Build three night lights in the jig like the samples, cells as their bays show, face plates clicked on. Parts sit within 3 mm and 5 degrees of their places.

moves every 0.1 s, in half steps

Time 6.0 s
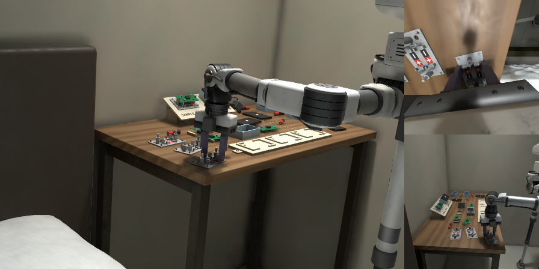C515 R518614614500600500585500447045e574555543

hold
hold
R500488500500500500493
R502466500500500500504
R514446514500502500500
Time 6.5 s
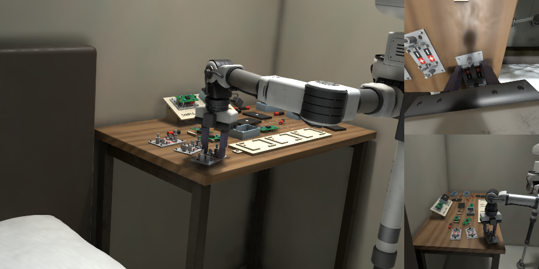C515 R518610614500600500585500447045e574553543

R534438538500504500500
R555446563500508500500
R569462577500508500500
R577480583500508500500
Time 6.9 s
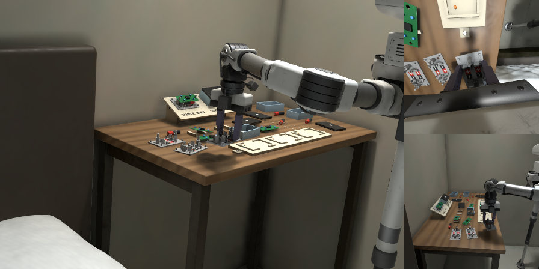C515 R530601627500600500582500443045e571547546

R577492585500508500500
R579498587500508500500
R579500587500508500500
R579500587500508500500
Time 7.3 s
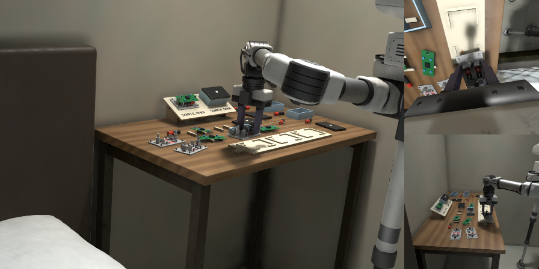C515 R544600643499600500580500439045e564544555

R577500587500508498500
R577500587500508498500
R577500587500508500500e455494586
R579500587500508500500
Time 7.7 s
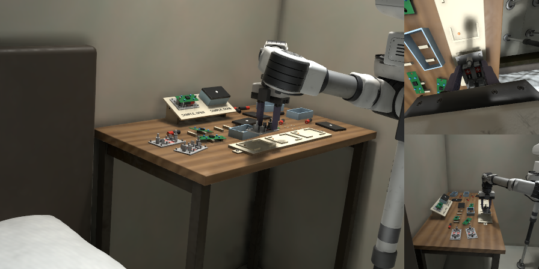C515 R562600663500600499576500434045e555542570

R579502587502506500500
R577508585502506500500
R573518581500508500500
R561526569500508500500
